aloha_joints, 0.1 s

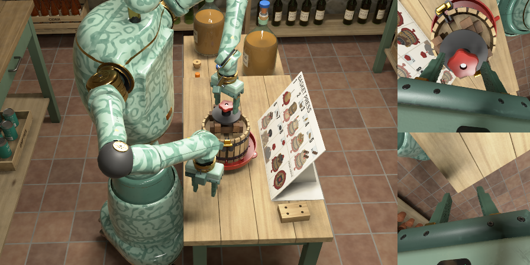R joints 111 64 -125 124 -120 81 -52, 377 -300 191, 0 0 -100, 100 -4 0, 50. L joints 133 7 -130 117 131 -55 168, 358 36 262, 0 0 -100, -92 39 0, 70. Torso joints 362. Base. Camera 650 -1197 1366, -22 68 -70, 96 29 -1
[2.321, 0.114, -2.264, 2.041, 2.283, -0.962, 2.931, 0.64, 1.942, 1.121, -2.186, 2.159, -2.090, 1.417, -0.916, 0.45, 0.362, 0.000, 0.000, 0.000]

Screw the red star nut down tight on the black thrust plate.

[2.339, 0.100, -2.281, 2.046, 2.283, -0.930, 3.006, 0.27, 1.942, 1.121, -2.186, 2.159, -2.089, 1.416, -0.916, 0.45, 0.362, 0.000, 0.000, 0.000]
